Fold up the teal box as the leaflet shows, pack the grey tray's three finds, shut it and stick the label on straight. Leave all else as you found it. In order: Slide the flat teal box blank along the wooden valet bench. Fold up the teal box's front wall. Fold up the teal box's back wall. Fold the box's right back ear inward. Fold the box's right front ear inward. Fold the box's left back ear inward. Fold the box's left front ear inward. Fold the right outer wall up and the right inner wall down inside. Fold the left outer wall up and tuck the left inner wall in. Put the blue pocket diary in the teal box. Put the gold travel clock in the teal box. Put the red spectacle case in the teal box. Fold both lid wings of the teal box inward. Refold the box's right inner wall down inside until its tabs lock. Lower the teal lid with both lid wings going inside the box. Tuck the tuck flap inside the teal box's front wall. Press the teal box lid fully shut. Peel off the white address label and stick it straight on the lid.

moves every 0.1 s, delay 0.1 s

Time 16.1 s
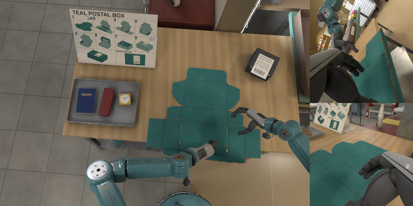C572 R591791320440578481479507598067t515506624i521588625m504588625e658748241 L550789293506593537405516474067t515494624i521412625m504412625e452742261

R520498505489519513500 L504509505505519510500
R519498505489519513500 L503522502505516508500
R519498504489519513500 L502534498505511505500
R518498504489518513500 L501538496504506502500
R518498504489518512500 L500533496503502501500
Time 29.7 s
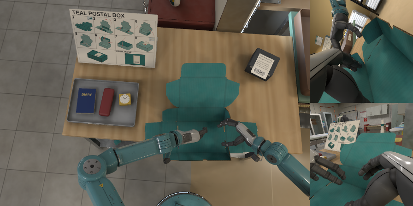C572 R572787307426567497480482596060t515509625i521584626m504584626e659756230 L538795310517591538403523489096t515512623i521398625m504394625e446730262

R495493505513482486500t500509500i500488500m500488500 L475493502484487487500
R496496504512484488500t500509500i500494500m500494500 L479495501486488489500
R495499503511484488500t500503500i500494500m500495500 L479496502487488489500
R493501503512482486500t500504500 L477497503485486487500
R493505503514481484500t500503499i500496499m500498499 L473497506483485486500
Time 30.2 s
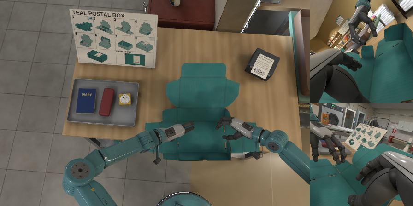C572 R571784310447585494445472579033t515522625i521570626m504570626e657750240 L526792309532593518417537458096t515513623i521398625m504394625e440717260

R492509503514480484500t501515496i500490497m500494498 L474503504482485486500e495491496
R491511502514480484500t500502500i500501500m500499500 L476505504482485486500e491506492
R491512501514480484500i500503501m500501501 L477508505482485485500e491511491
R491512501514480484500 L478508507483484485500e493512492
R491513501514480484500 L478510507483484486500e493514492
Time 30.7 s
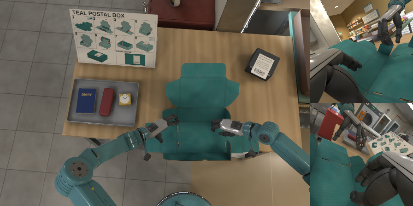C572 R567789311475597503414476546023t515528624i521566625m504567625e650747249 L514792312553585502443537427096t515513623i521398625m504394625e438711259

R491516501514480485500 L478510507482484486500e493516492
R492522501514481485500 L478510507482485485500e493516491
R494528501512484487500 L480511509483484485500e496517493
R496533500508489491500 L484514514483484485500e502520498
R499534500504494495500 L490519521483485486500e510525504
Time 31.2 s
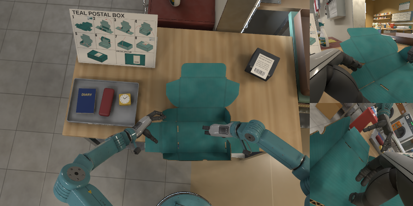C572 R564800313498597522401495510027t515526625i521568626m504568626e642746254 L504796316574567496475521405096t515513623i521398625m504394625e435719255

R501528499 L499525531484486487500e522530513
R500518500 L512524530488488490500e528526518
R503514499 L529514515494493494500
Ri500504501 L536504496
R504514500i500505501 L527496476
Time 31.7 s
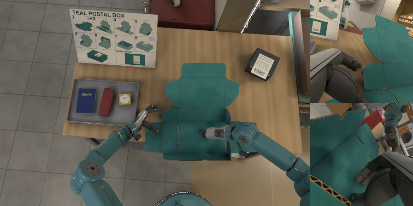C572 R563808313499596527400498504026t515526624i521565625m504568626e639749254 L509805327587549499499500400096t515513623i521397625m504394625e444732260

Ri501505501 L519492463
Rt501500500i501506502 L523488464
Ri501506502 L529486475e488512481
Ri501507502 L537489486i501497499e502510496
L542494494e514506512
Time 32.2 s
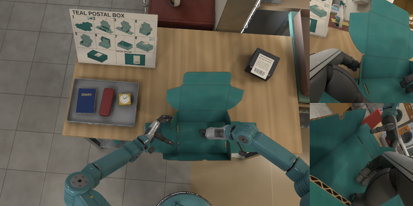C572 R563808313499596526400498504026t515525624i521565624m504568626e638749254 L520801313587550500500500400096t515513623i520396625m504394625e436736250

Ri501508502 L545501501i502497499
Rt501500500i501509502 L542508506i501498499
L526507507i500499500
Ri501510502
Ri501510503
